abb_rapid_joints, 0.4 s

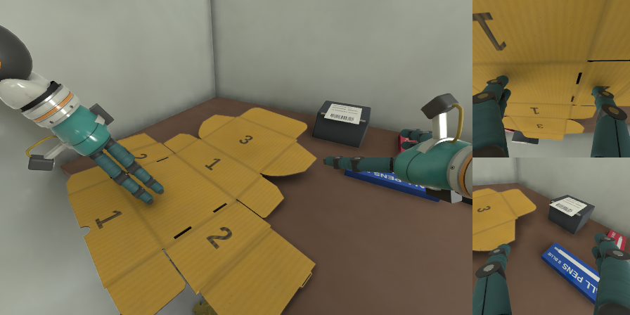R joints 14 9 -7 111 13 -48 73, 550 -148 856, 87 28 -40, 39 -90 20, 126, tips 0 -75 145, 12 74 147, -12 74 147. L joints 35 72 -42 112 69 -54 -85, 450 272 809, 32 -31 -89, 63 78 -4, 126, tips 0 75 145, 12 -74 147, -12 -74 147. Torso joints 477. Base. Head 13 34. Camera 195 20 1048, 81 19 -56, 23 -97 0
T_ROB_R: MoveAbsJ [14.4,8.7,-7.4,111.4,13.3,-47.8,73.5], vmax, fine, tool0;
T_ROB_R: g_MoveTo 126.1;
T_ROB_R: Set_thumb [0.0,-75.2,145.4];
T_ROB_R: Set_index [11.5,74.5,146.8];
T_ROB_R: Set_middle [-11.5,73.6,146.8];
T_ROB_L: MoveAbsJ [35.2,71.7,-42.2,111.7,69.0,-53.5,-84.8], vmax, fine, tool0;
T_ROB_L: g_MoveTo 126.1;
T_ROB_L: Set_thumb [0.0,75.2,145.4];
T_ROB_L: Set_index [11.5,-74.1,146.5];
T_ROB_L: Set_middle [-11.5,-73.7,146.6];
Set_torso [476.6];
Set_base [0.0,0.0,0.0];
Set_head [13.0,33.9];

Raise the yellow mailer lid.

T_ROB_R: MoveAbsJ [15.7,7.7,-7.9,104.5,13.0,-42.2,72.4], vmax, fine, tool0;
T_ROB_R: Set_thumb [0.0,-75.1,145.5];
T_ROB_R: Set_index [11.5,74.4,146.9];
T_ROB_R: Set_middle [-11.5,73.7,146.4];
T_ROB_L: MoveAbsJ [34.4,69.7,-43.4,109.3,67.4,-51.9,-85.9], vmax, fine, tool0;
T_ROB_L: Set_index [11.5,-74.0,146.6];
T_ROB_L: Set_middle [-11.5,-73.1,147.2];
Set_base [0.0,0.1,0.0];
